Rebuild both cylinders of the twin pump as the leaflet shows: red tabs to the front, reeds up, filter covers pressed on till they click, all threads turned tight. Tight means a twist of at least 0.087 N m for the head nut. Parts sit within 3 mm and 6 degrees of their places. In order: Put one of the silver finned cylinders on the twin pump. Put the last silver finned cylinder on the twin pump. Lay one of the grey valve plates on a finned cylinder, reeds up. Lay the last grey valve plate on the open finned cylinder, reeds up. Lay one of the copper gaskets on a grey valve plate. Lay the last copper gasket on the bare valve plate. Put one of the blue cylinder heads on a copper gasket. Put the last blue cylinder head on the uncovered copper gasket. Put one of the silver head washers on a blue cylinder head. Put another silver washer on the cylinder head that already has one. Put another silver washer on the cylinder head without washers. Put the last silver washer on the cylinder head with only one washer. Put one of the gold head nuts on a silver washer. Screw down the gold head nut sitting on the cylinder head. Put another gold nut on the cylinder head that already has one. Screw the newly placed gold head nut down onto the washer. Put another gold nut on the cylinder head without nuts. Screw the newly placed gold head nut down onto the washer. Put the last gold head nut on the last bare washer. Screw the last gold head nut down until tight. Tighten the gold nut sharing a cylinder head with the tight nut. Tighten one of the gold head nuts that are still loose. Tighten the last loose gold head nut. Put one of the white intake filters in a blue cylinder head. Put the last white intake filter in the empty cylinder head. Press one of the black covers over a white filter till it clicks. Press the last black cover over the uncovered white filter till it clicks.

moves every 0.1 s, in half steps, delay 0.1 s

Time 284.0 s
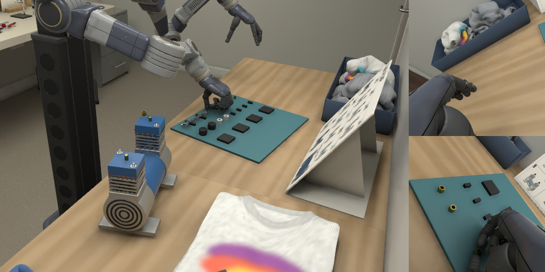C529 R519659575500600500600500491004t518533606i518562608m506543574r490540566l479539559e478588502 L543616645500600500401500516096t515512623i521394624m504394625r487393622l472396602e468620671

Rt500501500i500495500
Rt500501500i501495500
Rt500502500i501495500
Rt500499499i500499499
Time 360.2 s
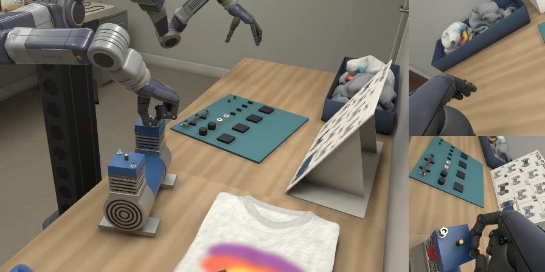C529 R479615461500600501581499558000t510538606i525554608m506545570r490541563l479540556e384572454 L543616645500600500401500516096t515512623i521394624m504394625r487393622l472396602e468620671

hold
Rt506505497
Rt506506497
Rt506506496i497495496
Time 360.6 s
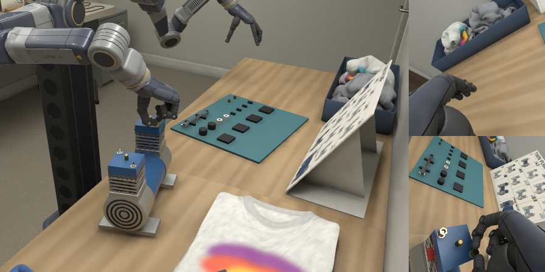C529 R479615461500600501581499558000t513536607i524554608m506545570r490541563l479540556e384572454 L543616645500600500401500516096t515512623i521394624m504394625r487393622l472396602e468620671

Rt506506496i496495496
Rt506506496
hold
Rt505507497i500494497
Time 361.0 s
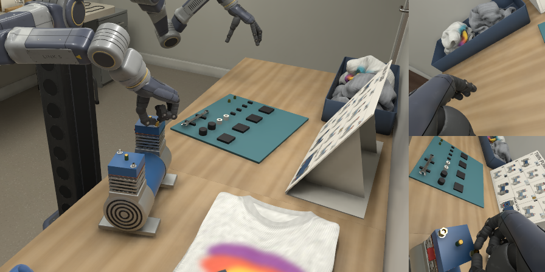C529 R479615461500600501581500558000t517536606i519556608m506545570r490541563l479540556e384572454 L543616645500600500401500516096t515512623i521394624m504394625r487393622l472396602e468620671

Rt502499500i499501500
Rt502498499i499504499
Rt501497499i499505499
Rt498498500i502503500
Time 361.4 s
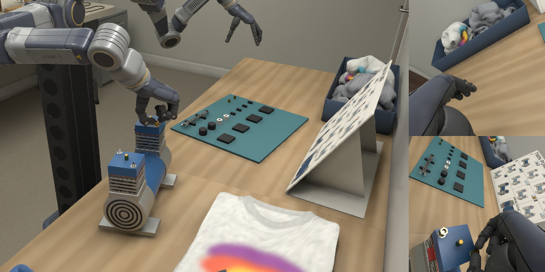C529 R478615461500600501581500559003t519534605i518559607m506545570r490541563l479540556e384572454 L543616645500600500401500516096t515512623i521394624m504394625r487393622l472396602e468620671

Rt494499500i506500500
Rt491501500i509497500
Rt491502500
Rt496503500i503496499
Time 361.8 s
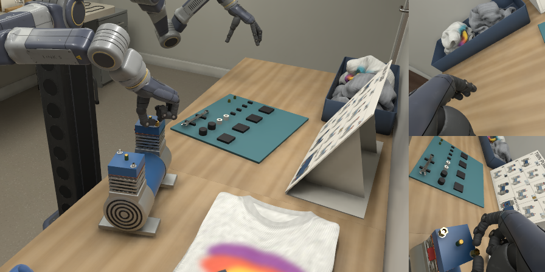C529 R479615461500600501581500558003t510534605i527558608m506545570r490541563l479540556e384572454 L543616645500600500401500516096t515512623i521394624m504394625r487393622l472396602e468620671

Rt501506500i498494499
Rt505508499i495491498
Rt506506499
Rt506505498
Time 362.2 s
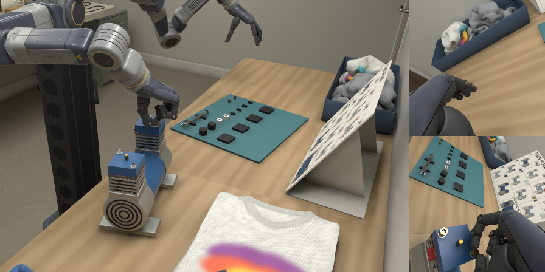C529 R479615461500600501581499558000t509537607i525553608m506545570r490541563l479540556e384572454 L543616645500600500401500516096t515512623i521394624m504394625r487393622l472396602e468620671

Rt507505497
Ri497495496
Rt507506496i496495496
Rt507506496
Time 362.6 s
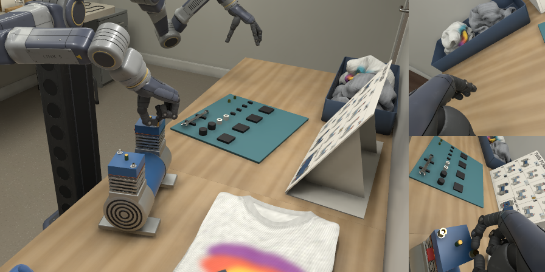C529 R479615461500600501581499559000t512536607i523555608m506545570r490541563l479540556e384572454 L543616645500600500401500516096t515512623i521394624m504394625r487393622l472396602e468620671

Rt507506496i497495496
Ri498494496
Rt505507496
Rt503500500i499500499
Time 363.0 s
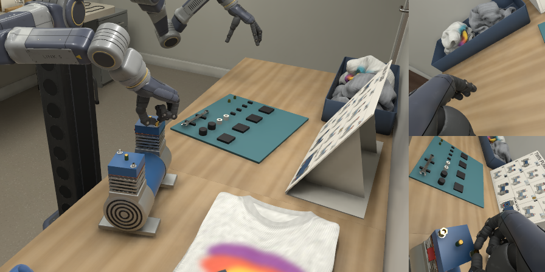C529 R479615461500600501581499559000t517536606i518556608m506545570r490541563l479540556e384572454 L543616645500600500401500516096t515512623i521394624m504394625r487393622l472396602e468620671

Rt503498500i500503499
Rt502497500i499505499
Rt500498500i501504500
Rt495499500i504501500
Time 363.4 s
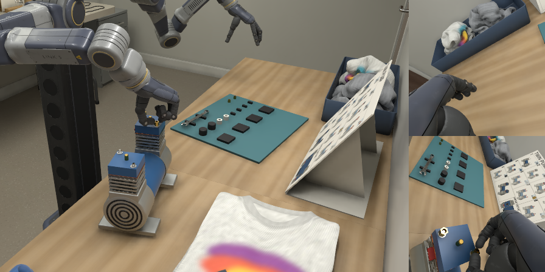C529 R478615461500600501581500559004t519533606i518560607m506545570r490541563l479540556e384572454 L543616645500600500401500516096t515512623i521394624m504394625r487393622l472396602e468620671

Rt491501500i508498500
Rt490502500i508496500
Rt494502500i505496500
Rt500505500i500494499
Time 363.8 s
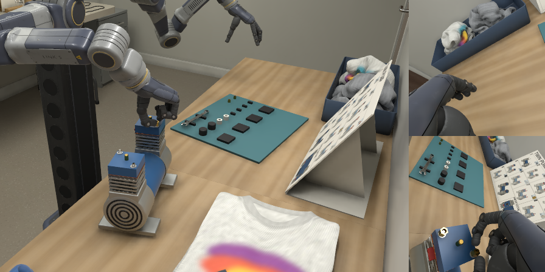C529 R479615461500600501581500558001t509535606i527557608m506545570r490541563l479540556e384572454 L543616645500600500401500516096t515512623i521394624m504394625r487393622l472396602e468620671

Rt504507499i496493498
Rt506508498i495492497
Rt506505498
Ri497495497
Rt506505497i496495496
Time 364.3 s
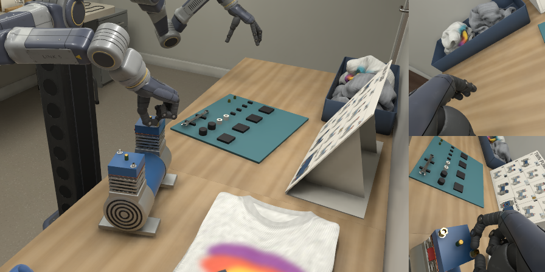C529 R479615461500600501581499558000t511537607i525554608m506545570r490541563l479540556e384572454 L543616645500600500401500516096t515512623i521394624m504394625r487393622l472396602e468620671

hold
Rt506506497i496495496
Rt506506497
Rt507506497i498494497
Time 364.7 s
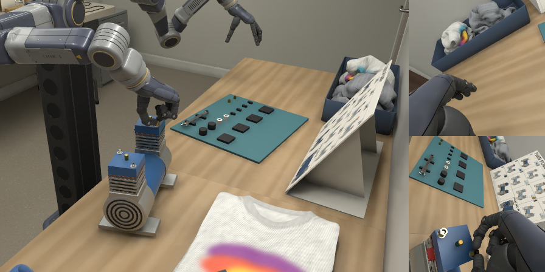C529 R479615461500600501581499558000t514536606i521556608m506545570r490541563l479540556e384571454 L543616645500600500401500516096t515512623i521394624m504394625r487393622l472396602e468620671

hold
hold
Rt502505498i500495497
Rt502501498i499501498
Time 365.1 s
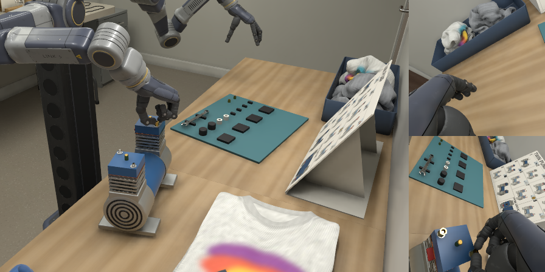C529 R479615461500600501581499559000t517536606i519556609m506545570r490541563l479540556e384571454 L543616645500600500401500516096t515512623i521394624m504394625r487393622l472396602e468620671

Rt502497499i499505499
hold
hold
hold
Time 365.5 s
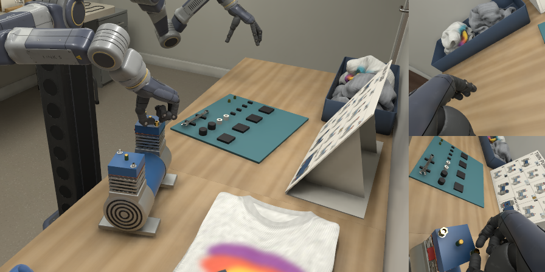C529 R479615461500600501581500558005t518533605i519561608m506545570r490541563l479540556e384572454 L543616645500600500401500516096t515512623i521394624m504394625r487393622l472396602e468620671

Rt499499500i501500500
Rt499500500i499500500
Rt499499501i499501500m500500502r500500501
Rm500499504r500500502l500499502
Ri500501500m500499504l500499503
R500492506t500497501i500503500r500500502
R505476520500502500500l500500502
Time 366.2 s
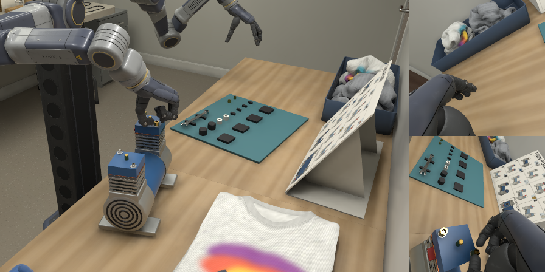C529 R479615462500600501581499558007t518531606i518563608m506544574r490541565l479539559e384571454 L543616645500600500401500516096t515512623i521394624m504394625r487393622l472396602e468620671

R513466543500506500500r500499501e509470496
R527470571500512500500e516462496
R533480592500514500500e525462492
R536486599500514500500e536464491
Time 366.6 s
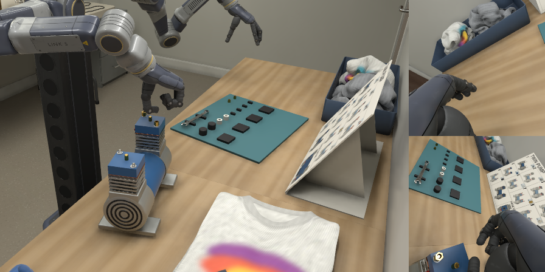C529 R483609473500600501585500553010t518529607i518565608m506544574r490540566l479539560e387564453 L543616645500600500401500516096t515512623i521394624m504394625r487393622l472396602e468620671

R538492597498514499500e548456490
R538500599500516500500e560454491
R536508599501516498500
R534516596501516498500e581486493
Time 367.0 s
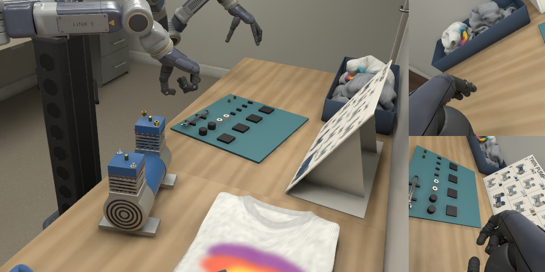C529 R492609494499600500590501543010t518529607i518565608m506544574r490540566l479539560e400554451 L543616645500600500401500516096t515512623i521394624m504394625r487393622l472396602e468620671

R535522594501516498500e594496496
R535528594501516498500e607516502
R535532594500516500500e616524508
R535534592502516501500e620520522
